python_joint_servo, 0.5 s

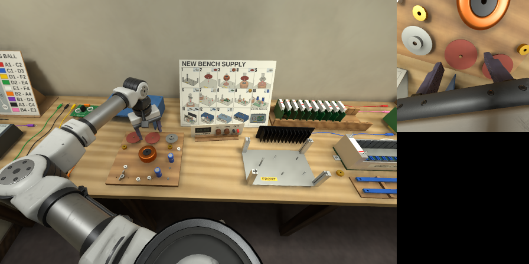R joints -69 88 92 93 91 88 125, 744 207 56, 0 -1 -100, -52 86 -1, 76. Torso joints 673. Base. Head 0 48. Camera 249 0 613, 67 0 -74, 0 -100 0
arm.servo_j([-1.206, 1.542, 1.606, 1.626, 1.595, 1.534, 2.179])
arm.gripper.move(0.076)
torso.move(0.673)
base.move(0.000, 0.000, 0.000)
head.move(-0.001, 0.839)

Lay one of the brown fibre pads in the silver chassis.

arm.servo_j([-1.207, 1.532, 1.618, 1.640, 1.609, 1.521, 2.166])
